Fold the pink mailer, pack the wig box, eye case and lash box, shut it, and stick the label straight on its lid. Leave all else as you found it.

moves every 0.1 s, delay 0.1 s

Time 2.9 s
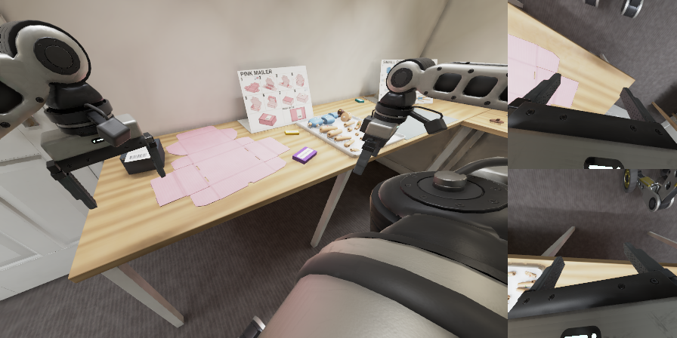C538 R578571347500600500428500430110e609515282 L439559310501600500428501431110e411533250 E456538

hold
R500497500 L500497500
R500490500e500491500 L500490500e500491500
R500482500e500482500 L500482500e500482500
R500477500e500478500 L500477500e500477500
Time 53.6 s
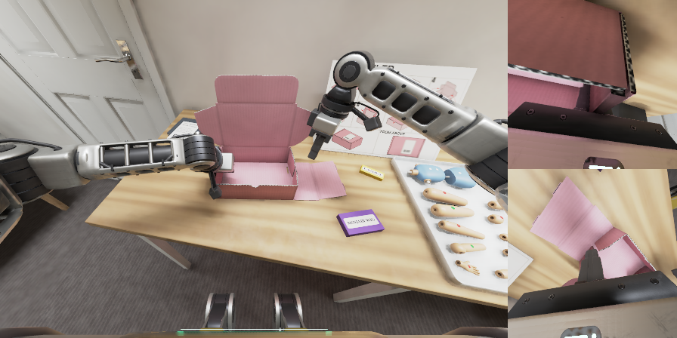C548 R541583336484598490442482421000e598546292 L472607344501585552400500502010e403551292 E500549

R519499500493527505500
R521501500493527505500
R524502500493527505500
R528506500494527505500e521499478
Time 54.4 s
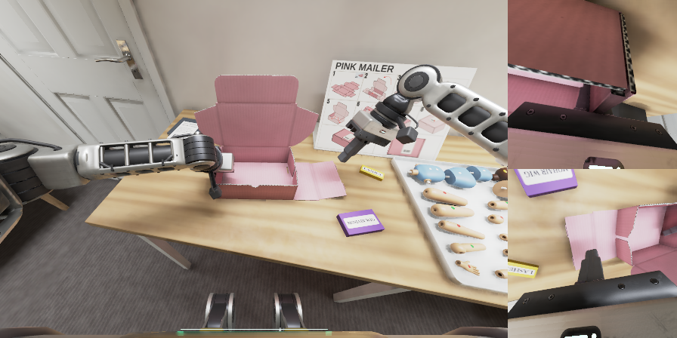C548 R563587335460591493409459494000e614548276 L472607344501585552400500502010e403551292 E500549

R532516499494525505500
R524529500496518505500
R515538500498510505500
R506527500
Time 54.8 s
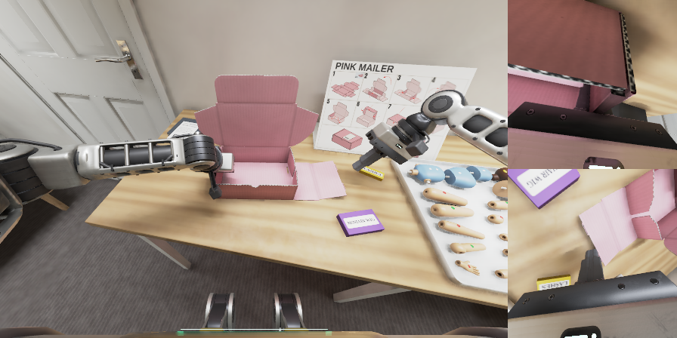C548 R575597335452588500415453526000e620548266 L472607344502585552400500502010e403551292 E500549

R502510500
R500501500500500500500
hold
R499502500
R493515500500499501500
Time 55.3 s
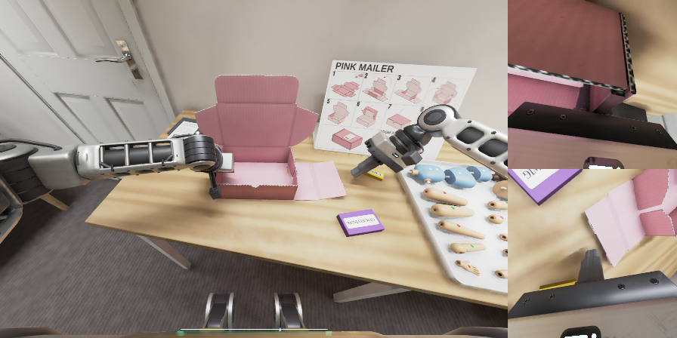C548 R577601335450587501417452527000e620550264 L472607344502585552400501502010e403551292 E500549

R487527500500499502500
R487522501500500502500
R489510501500500502500
R489503500500500502500
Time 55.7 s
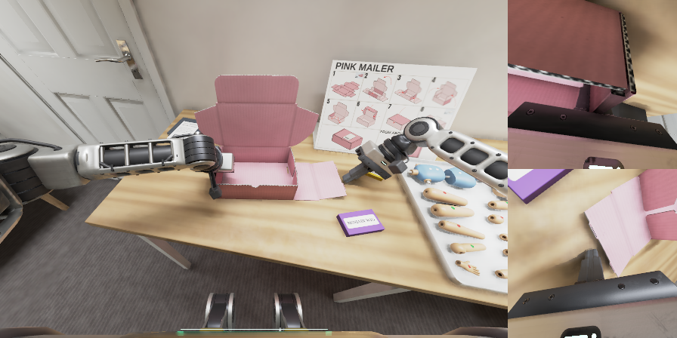C548 R572609335448585501418450527000e618554265 L472607344502585552400500502010e403551292 E500549

R489498500500500503500
R486488500500500506500e501497501
R482477500500500510500
R476472501500500513500
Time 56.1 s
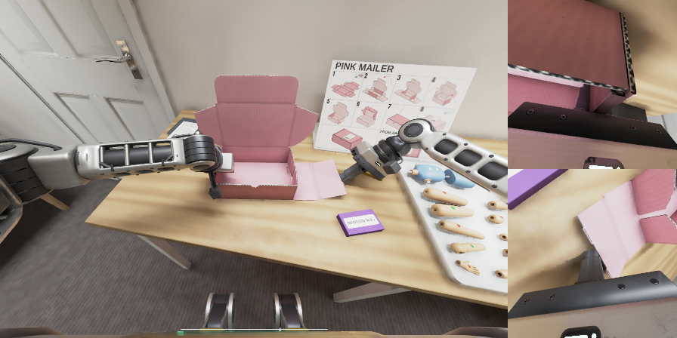C548 R567608335443582501421445527000e617554266 L472607344501585553400500502010e403551292 E500549

R471470501500500514520
R468470501500500513500
R466471500501500512540
R462477501502499511524
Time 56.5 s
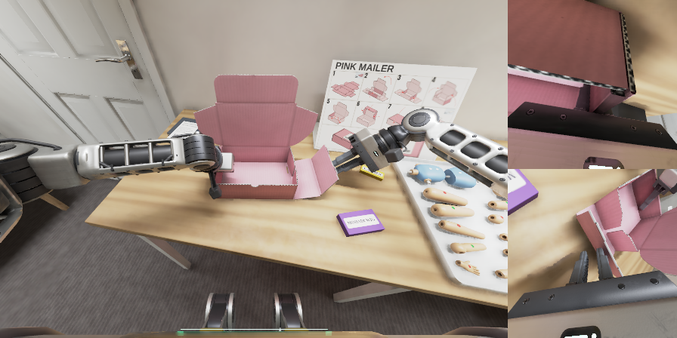C548 R556595335429570501433431527020e617554266 L472607344501585553400500502010e403551292 E500549

R458486501503498509514
R456495501505496508500
R458503501507495507500
R465509500507495503500e488510510
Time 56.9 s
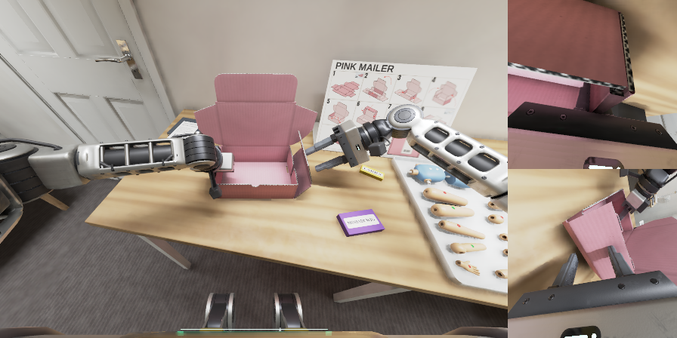C548 R538588336419559501442421521056e613559270 L472607344501585553400500502010e404551292 E500549

R474512500507495498500
R485510501507497491500
R493507502506499485500
R496505502506500482500
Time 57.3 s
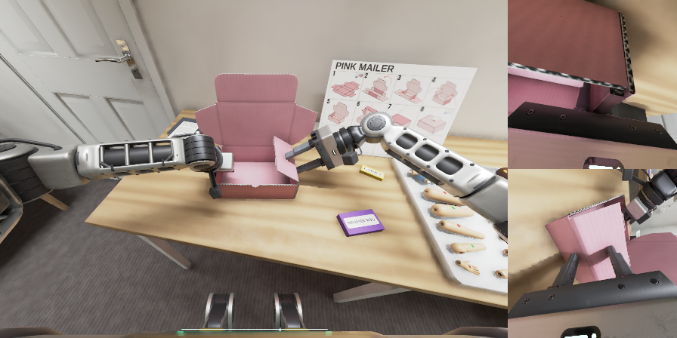C548 R526591336421561502440421508056e609561274 L472607344501585553400500502010e403551292 E500549

R497505502506500481500
R497506503505500481500
R497506503505500481500
R498507503505501481500
